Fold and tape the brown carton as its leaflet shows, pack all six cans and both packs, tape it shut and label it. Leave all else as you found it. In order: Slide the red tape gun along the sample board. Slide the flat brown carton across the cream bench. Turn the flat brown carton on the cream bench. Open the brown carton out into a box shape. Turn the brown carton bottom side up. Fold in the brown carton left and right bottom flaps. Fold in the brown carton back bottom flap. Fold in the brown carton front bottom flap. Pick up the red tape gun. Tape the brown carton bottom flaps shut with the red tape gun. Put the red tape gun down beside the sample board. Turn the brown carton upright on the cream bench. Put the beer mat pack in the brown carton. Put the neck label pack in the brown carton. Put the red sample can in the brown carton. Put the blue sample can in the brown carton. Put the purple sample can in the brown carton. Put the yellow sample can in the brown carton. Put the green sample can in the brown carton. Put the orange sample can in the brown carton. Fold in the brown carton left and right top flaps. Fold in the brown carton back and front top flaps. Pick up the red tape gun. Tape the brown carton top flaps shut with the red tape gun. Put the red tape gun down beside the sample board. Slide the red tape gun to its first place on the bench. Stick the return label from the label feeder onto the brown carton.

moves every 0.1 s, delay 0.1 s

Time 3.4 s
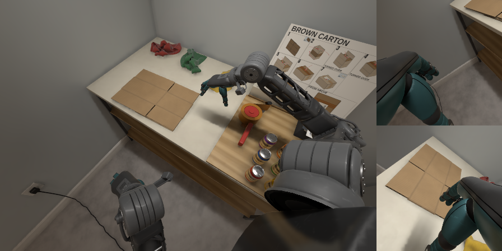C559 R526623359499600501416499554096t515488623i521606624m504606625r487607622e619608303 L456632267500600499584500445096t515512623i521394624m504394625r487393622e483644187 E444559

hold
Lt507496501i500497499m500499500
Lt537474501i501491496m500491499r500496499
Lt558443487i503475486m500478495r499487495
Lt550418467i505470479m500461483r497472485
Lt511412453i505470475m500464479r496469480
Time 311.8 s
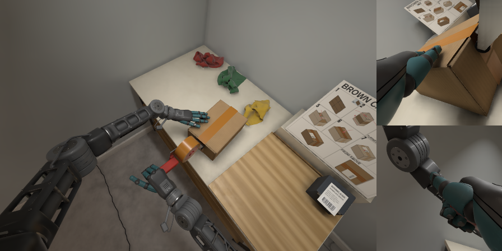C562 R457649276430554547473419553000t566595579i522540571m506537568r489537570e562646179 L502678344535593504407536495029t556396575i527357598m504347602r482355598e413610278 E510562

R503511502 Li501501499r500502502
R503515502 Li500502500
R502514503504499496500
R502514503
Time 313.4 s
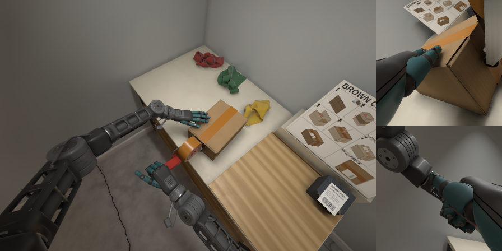C562 R461644280423550540484425564000t566595579i522540571m506537568r489536570e563646181 L502678344535594504407535495030t556396575i527356596m504346601r482355597e413610278 E510562

R520469519492500507500 Lr501504504
R520470519492500507500 Lr501504505
R520472519492500508500 Lr501504505
R521474519493500507500 Li500503504
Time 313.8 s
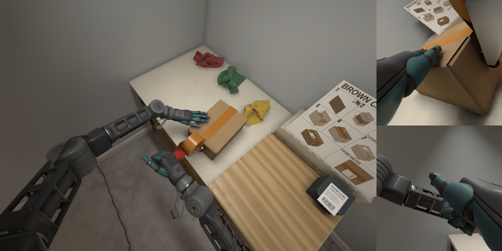C562 R466634286417544533493432573000t566595579i522540571m506537568r489536570e559647181 L502678344535594504407535495030t556396575i527356596m504346602r482355597e413610278 E510562

R521476519493500507500
R520478519493500507500e503501516 Li500503503m496528522
R518482517493500505500e510501519 Lr500504504
R516486515495500503500e513501518
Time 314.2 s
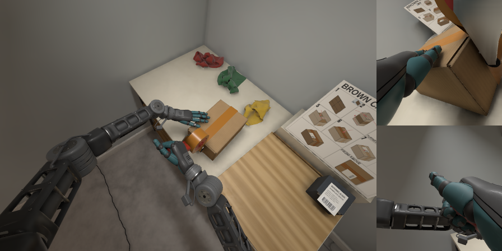C562 R473624293411536528503443582000t566595579i522540571m506537568r489536570e559647186 L502678344535594504407535495030t556396575i527356597m504347602r483355598e413610278 E510562

R510492509
R506497504501500498500
Li499503504r500503504
hold
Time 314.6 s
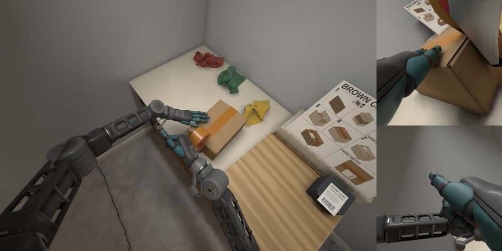C562 R476621296409533526505448585000t566595579i522540571m506537568r489536570e559647188 L502678344535594504407535495029t556396575i527356597m504347602r482355598e413610278 E510562

R501501500
R495505493504500495500 Li499502502r500502503
R488509485506500494500 Lr500504504
R481512475507499493500
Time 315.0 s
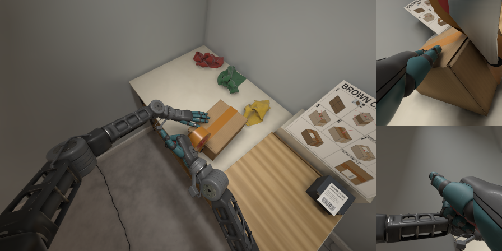C562 R474622294410534526505447585000t566595579i522540571m506537568r489536569e559647185 L502678344535593504407535495030t556396575i527356597m504347602r483355598e413610277 E510562

R476513469507499491500m500503494 Li499504503r500505505
R474515467506499491500 Lr500503503
R477516468504499490500
R489518471501497486500 Li500502503r500503502
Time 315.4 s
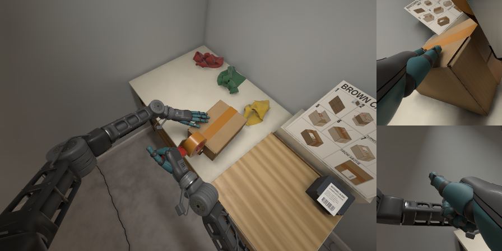C562 R464629281413541528498440580000t566595579i522540571m505537567r488537568e556646176 L502678344535593504407536495029t556396575i527357596m504347602r482356598e413610278 E510562

R500519473497495482500 Li500501502
R511521477493494479500 Li500502503
R518522479490493477500e513499497 Li499503504r500502503
R521523480488492475500e527503512 Lr500501502
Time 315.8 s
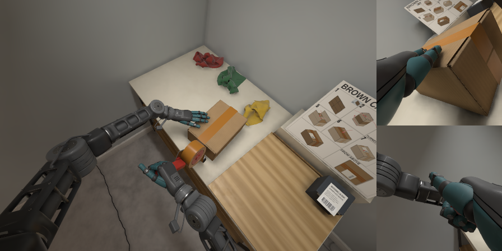C562 R467639271424563517478451584000t566595579i522540571m505537567r488537568e558645170 L502678344535593504407535495029t556396575i527356596m504347602r482356597e413610278 E510562

R522523480488492474500e527503518 Lr500502503
R522523480489493474500e518502514
R523524478490493475500e512501510
R525526477490494475500e512501507
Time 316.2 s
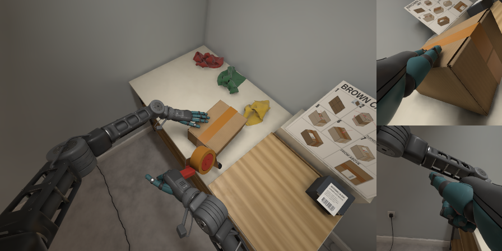C562 R477650262448585498457476587000t566595579i522540570m505537567r488538568e566645175 L502678344535593504407535495029t556396575i527356597m504347602r482355598e413610277 E510562

R527528475491495476500e513500504
R530529474491495476500e514499500
R532531473492495476500e514497498
R532531473492496476500e512497496
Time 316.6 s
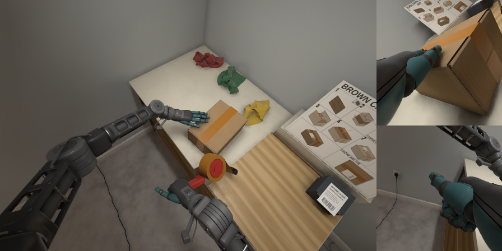C562 R488661252473595484448500586000t566595579i522540570m505537567r488538569e572644175 L502678344535593504407535495029t556396575i527356597m504347602r482355598e413610277 E510562

R532532473492496476500e507497492
R531532473492496476500e507498493 Lm496527521
R532532473492495476500e510498495
R532532474492495477500r500501494
